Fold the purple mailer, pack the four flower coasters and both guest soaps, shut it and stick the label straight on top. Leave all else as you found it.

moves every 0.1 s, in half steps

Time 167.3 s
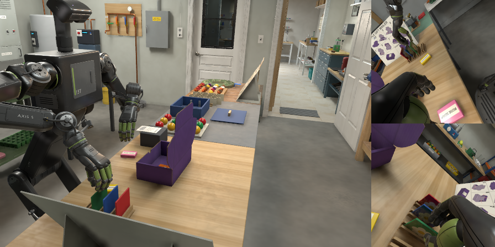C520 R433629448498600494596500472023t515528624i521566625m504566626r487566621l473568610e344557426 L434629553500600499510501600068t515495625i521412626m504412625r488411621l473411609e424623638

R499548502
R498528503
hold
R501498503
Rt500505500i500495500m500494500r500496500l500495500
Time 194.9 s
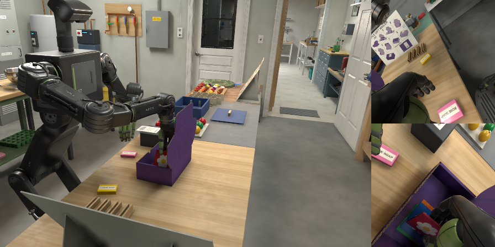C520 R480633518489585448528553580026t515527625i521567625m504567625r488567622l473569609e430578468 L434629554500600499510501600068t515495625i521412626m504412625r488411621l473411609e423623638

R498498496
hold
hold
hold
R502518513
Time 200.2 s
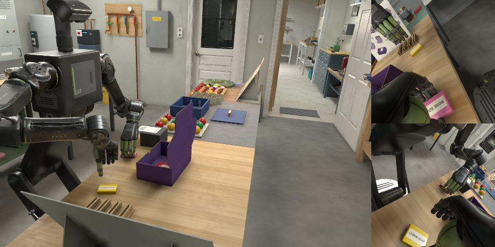C520 R428630479501600500493500600068t515505625i521588625m504588625r487589622l473589609e365573426 L435651552500600500510500600047t515486625i521422626m504425626r488426621l472410609e413625642

Li500506500r500505500
Li500506500r500499500
Li500507500
Lt500496499i500503499m500502499r500501500
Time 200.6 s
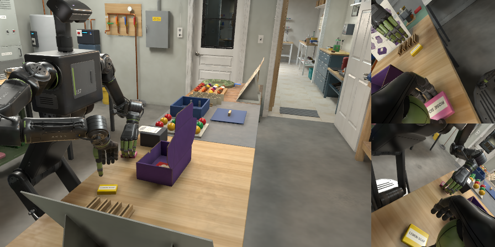C520 R428630479501600500493500600068t515505625i521588625m504588625r487589622l473589609e365573426 L435651552500600499510500600046t515488625i521427626m504426626r488428622l472410609e413625642

Lt501488499i500505499m500503499r500501500
Lt501481498i500507498m500505499r500502500
Lt501481497i500509498r500502500
Lt501481497i500511498m500506499
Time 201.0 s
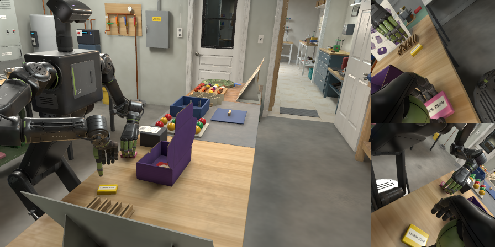C520 R428630479501600500493500600068t515505625i521588625m504588625r487589622l473589609e365573426 L435651552500600500510500600043t515485624i521427626m504427625r488428622l472410609e413625642

Lr500503499
hold
Li499512497
hold
L499492502
L499456502
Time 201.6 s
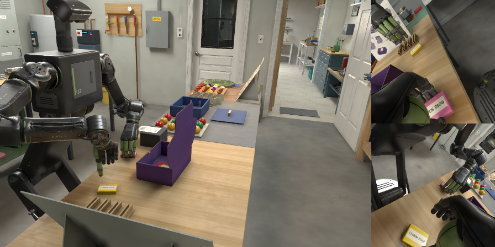C520 R428630479501600500493500600068t515505625i521588625m504588625r487589622l473589609e365573426 L435651552500600500510500600043t515485624i521428626m504427625r487429621l472410609e413625642

L501418503
L504404500500498500500
L507410500500494500500
L521426496500482500500
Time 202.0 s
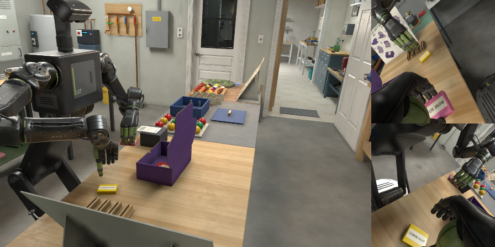C520 R428630479501600500493500600068t515505625i521588625m504588625r487589622l473589609e365573426 L436634552500600499509501600043t515485624i521428625m504427626r488430621l472410609e422623637

L536444491500470500500e533502457
L555464486500458500500e524506456
L570480481500448500500
L578492479500440500500
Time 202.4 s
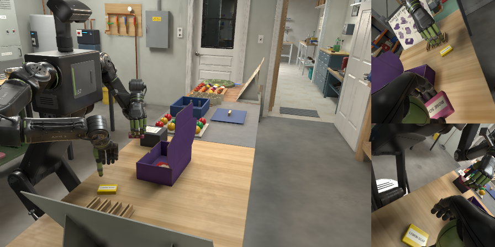C520 R428630479501600500493500600068t515505625i521588625m504588625r487589622l473589609e365573426 L447624549500600499478501597043t515485624i521428625m504427626r488430621l472410609e428624628

L580498476500436500500
L582500477500436500500
L581500479499436497500
L581500479499436497500
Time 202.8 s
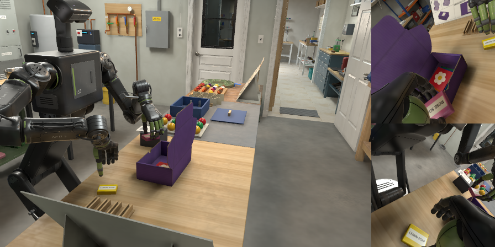C520 R428630479501600500493500600068t515505625i521588625m504588625r487589622l473589609e365573426 L463623544499600499440500580043t515485624i521428625m504427626r487430621l472410609e432625617

L579502478501438498500e531486453
L573510479501442498500e537478466
L566522484501448498500t500482497m500507498r500500501e533480480
R498498503 L547544488498464499500e510494492
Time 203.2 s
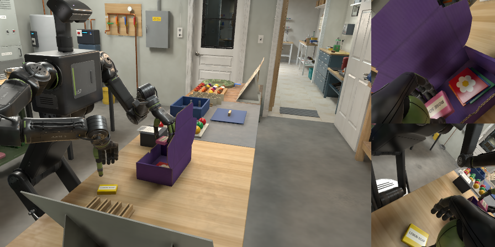C520 R428630479501600500493500600068t515505625i521588625m504588625r487589622l473589609e365573426 L481626538500600500409500542043t515485624i521428625m504427626r487430621l472410609e438621609

L526564495498478499500e487510502
L510578499i500511498r500502500
L502582501501498498500
L498570503
